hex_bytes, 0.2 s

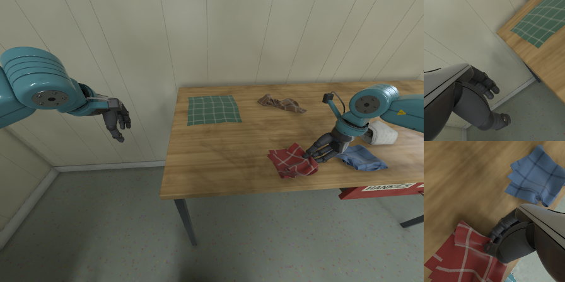R 321 397 323, -64 76 -4, 76 65 5, 3, tips 16 39 123, 21 57 125, 4 58 124. L -260 295 336, 1 100 0, 15 0 -99, 43, tips 15 -18 125, 22 -76 125, 4 -76 126. Base. Head 0 45. Camera 1227, 0 71 71, 100 0 0

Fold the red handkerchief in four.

7FD7FF7F1800800800D088027C68048028278068038248068008008008008008008D3800800800800800800800800800800800800800800
